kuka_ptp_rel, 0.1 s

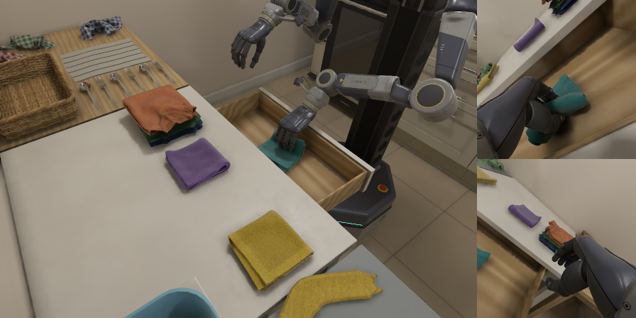R joints -81 -16 80 124 15 -63 3, 467 -199 903, 34 5 -94, 93 13 34, 34, tips 15 22 125, 21 71 125, 4 71 125, -13 72 122, -28 74 109. L joints 24 44 -111 86 -7 -69 95, 458 11 704, 16 0 -99, -99 1 -16, 10, tips 15 -35 124, 21 -59 126, 4 -60 126, -13 -59 122, -30 -62 111. Torso joints 560. Base. Camera 1031 567 1415, -40 -58 -71, -82 57 0

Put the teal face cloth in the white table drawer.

R: GRIP(33.8)
L: PTP_REL {A1 -0.14, A2 0.13, A3 0.29, A4 -0.01, A5 0.55, A6 -0.07, A7 -0.45}
L: GRIP(42.3)
L: SET_thumb({thumb_x 0.3, thumb_y 2.2, thumb_z -0.2})
L: SET_index({index_x -0.3, index_y -2.4, index_z -0.4})
L: SET_middle({middle_x -0.1, middle_y -1.3, middle_z 0.0})
L: SET_ring({ring_x 0.2, ring_y -1.0, ring_z -0.9})
